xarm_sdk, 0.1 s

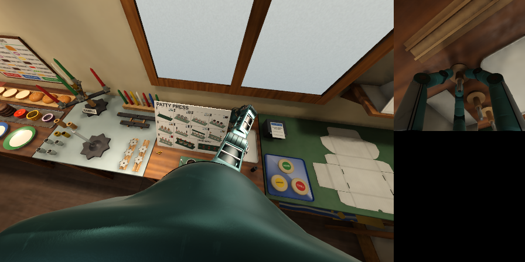R 627 -149 32, 0 0 -100, -88 -47 0, 29, tips 0 -23 152, 19 11 152, -20 11 152. Base. Camera 97 11 797, 50 9 -86, 17 -99 0
arm.set_servo_cartesian([627.2, -149.0, 31.5, 179.9, 0.0, -62.1])
arm.set_gripper_position(167)
arm.move_thumb(0.0, -22.9, 152.5)
arm.move_index(19.4, 11.2, 152.2)
arm.move_middle(-19.9, 11.5, 152.1)
base.move(0.0, 0.0, 0.0)

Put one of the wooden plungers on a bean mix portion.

arm.set_servo_cartesian([626.9, -149.1, 31.3, 179.9, 0.0, -62.1])
arm.set_gripper_position(123)
arm.move_thumb(0.0, -17.9, 152.5)
arm.move_index(15.4, 9.2, 152.2)
arm.move_middle(-15.9, 9.5, 152.1)
